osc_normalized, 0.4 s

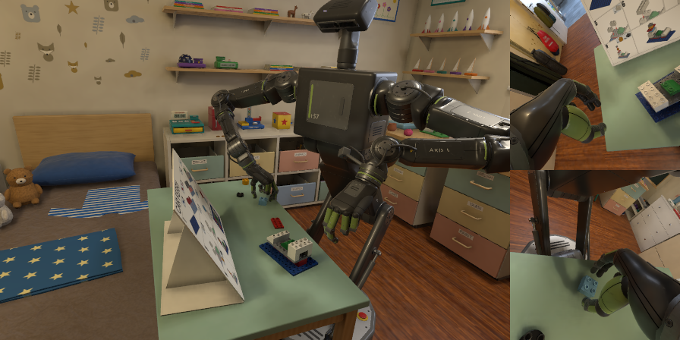R 180 -195 32, 0 1 -100, -57 82 1, 48, tips 15 15 124, 23 78 125, 7 78 125, -10 41 66, -22 39 60. L 374 251 158, -1 0 -100, -99 15 1, 30, tips 15 -24 124, 23 -69 125, 7 -70 126, -10 -40 66, -22 -39 59. Base. Camera 977 558 553, -66 -67 -35, -72 69 4

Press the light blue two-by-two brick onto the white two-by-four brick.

[-0.001, -0.001, -0.053, 0.000, 0.000, 0.000, 0.16, 0.000, 0.008, -0.003, 0.000, -0.008, -0.003, 0.000, -0.009, 0.003, 0.000, 0.000, 0.006, 0.003, 0.000, 0.003, 0.000, 0.000, 0.000, 0.000, 0.000, 0.000, 0.37, 0.000, 0.000, 0.000, 0.000, 0.000, 0.000, 0.000, 0.000, 0.000, 0.000, 0.000, 0.000, 0.000, 0.000, 0.000, 0.000, 0.000, 0.000]
